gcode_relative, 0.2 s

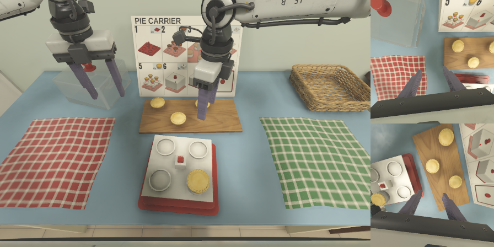R 483 -66 946, -1 0 -100, 90 -44 -1, 68. L 512 234 980, 1 0 -100, 14 -99 0, 70. Base. Head 0 52. Camera 145 0 1297, 62 0 -79, 0 -100 0

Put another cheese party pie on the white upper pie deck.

T1 G91 G1 X43.7 Y-0.9 Z-7.8 A0.0 B0.1 C6.4 S68.2
